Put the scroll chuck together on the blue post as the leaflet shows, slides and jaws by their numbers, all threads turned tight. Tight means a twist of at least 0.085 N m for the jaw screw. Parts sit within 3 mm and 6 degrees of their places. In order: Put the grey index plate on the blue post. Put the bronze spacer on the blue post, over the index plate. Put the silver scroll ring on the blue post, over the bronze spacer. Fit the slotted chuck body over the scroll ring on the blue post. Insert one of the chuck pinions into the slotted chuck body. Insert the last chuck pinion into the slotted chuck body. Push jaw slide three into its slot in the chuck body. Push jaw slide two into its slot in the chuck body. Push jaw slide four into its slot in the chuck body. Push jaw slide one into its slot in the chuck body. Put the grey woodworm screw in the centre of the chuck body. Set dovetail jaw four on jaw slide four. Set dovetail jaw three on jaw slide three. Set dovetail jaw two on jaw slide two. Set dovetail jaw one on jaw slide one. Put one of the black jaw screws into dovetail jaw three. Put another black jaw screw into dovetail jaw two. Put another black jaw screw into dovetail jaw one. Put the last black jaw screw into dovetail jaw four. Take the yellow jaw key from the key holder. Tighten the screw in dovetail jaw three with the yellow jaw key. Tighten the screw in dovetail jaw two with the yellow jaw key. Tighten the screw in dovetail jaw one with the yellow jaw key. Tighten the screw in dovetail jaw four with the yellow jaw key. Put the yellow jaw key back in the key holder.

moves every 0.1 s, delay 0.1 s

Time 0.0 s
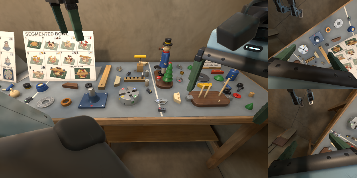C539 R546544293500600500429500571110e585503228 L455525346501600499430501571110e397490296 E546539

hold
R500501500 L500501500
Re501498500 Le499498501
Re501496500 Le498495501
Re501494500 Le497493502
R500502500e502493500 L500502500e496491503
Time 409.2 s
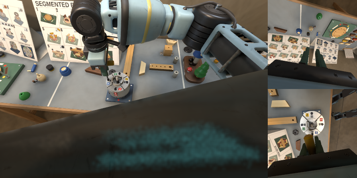C561 R475595323500600500487500401017e551550326 L383558312485582556402480503021e362526209 E485560

R500500500500555499500
R500500499500555499500
R500501499500555500500
R500500499500555500500
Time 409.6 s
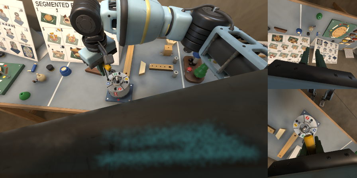C561 R475595323500600500418500442017e551551326 L383558312485582556402480503021e362526210 E485560

R500500499500555500500e499502500
R500500500500554500500
R500500500500554500500
R500500500500555500500
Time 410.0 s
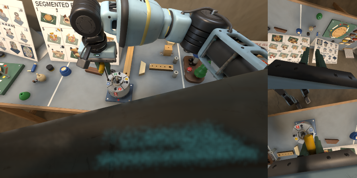C561 R475595323500600500402500520017e550553326 L383558312485582556402480503021e362526210 E485560

R500500500500555500500e499503499
R500500500500551500500
R500497500500532500500
R500494500500508500500
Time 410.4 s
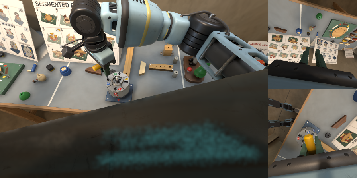C561 R474595323500600500443500582017e550555326 L383558312485581556402480503021e362526210 E485560

R500494500500479500500e499491501
R500498499500456500500e501482503
R500500500499447500500
R500500501499446500500e501492501
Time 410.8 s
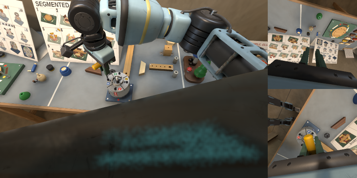C560 R474594323500600500416500554017e550550326 L383558312485582556402480503021e362526210 E485560

R500500501500446500500
R500499500500446500500
R501501499500445500500
R500500500500445500500e501495501
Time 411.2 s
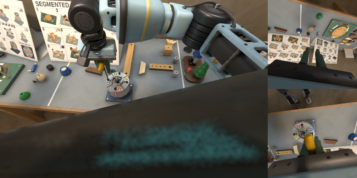C561 R474594323501600500403500476017e550548327 L383558312485582556402480503021e362526210 E485560

R500500501500445500500
R500500500500445500500
R500499500500446500500
R500499500500446500500
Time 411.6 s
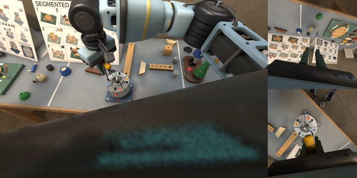C561 R475594323500600500452500412017e551547327 L383558312485582556402480503021e362526209 E485560

R500500501500445500500e500495500
R500500501500445500500
R500500500500445500500
R500501499500445500500
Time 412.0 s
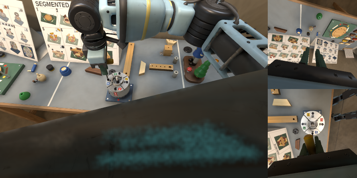C561 R474594324501600500531500405017e551546327 L383558312485581556402480503021e362526210 E485560

R499500500500445500500
R499499500500445500500e500496500
R500500500500446500500
R500500500500446500500
